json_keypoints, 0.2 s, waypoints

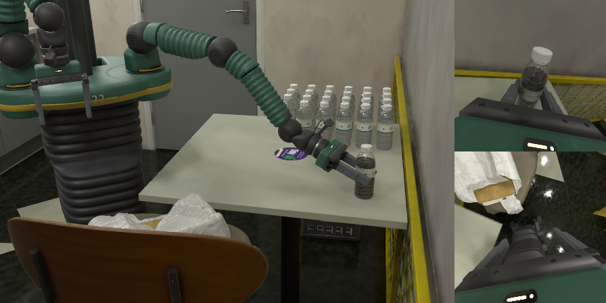R 368 -98 1021, 0 0 -100, 0 -100 0, 110. L 688 663 816, 74 55 -38, 60 -80 0, 47. Base. Camera 1740 -166 1448, -86 33 -39, 37 93 -4
{"right": {"points": [368.1, -97.5, 1140.9, 367.9, -32.7, 1020.8, 367.9, -162.7, 1020.9]}, "left": {"points": [598.5, 596.5, 860.9, 707.5, 636.2, 815.5, 667.7, 689.7, 815.8]}, "base": [0.0, 0.0, 0.000]}

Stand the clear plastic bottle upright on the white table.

{"right": {"points": [368.4, -97.2, 1140.7, 368.3, -32.3, 1020.7, 368.3, -162.3, 1020.7]}, "left": {"points": [598.9, 595.5, 858.9, 706.3, 636.9, 813.1, 669.6, 686.5, 813.3]}, "base": [0.0, 0.1, 0.000]}
